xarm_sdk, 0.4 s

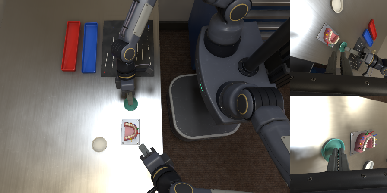R 496 109 36, -1 58 -82, 1 82 58, 2. L 462 310 159, 34 -61 -71, 35 -62 70, 8. Camera 461 345 860, -3 -29 -96, -99 10 0
right.set_servo_cartesian([495.7, 109.4, 35.6, 144.8, -0.6, 179.6])
right.set_gripper_position(12)
left.set_servo_cartesian([461.7, 310.1, 158.9, 135.6, 0.1, 29.4])
left.set_gripper_position(61)

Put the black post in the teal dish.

right.set_servo_cartesian([495.5, 110.2, 25.9, 144.8, -0.6, 179.6])
right.set_gripper_position(0)
left.set_servo_cartesian([461.6, 310.1, 159.0, 135.6, 0.1, 29.4])
left.set_gripper_position(69)
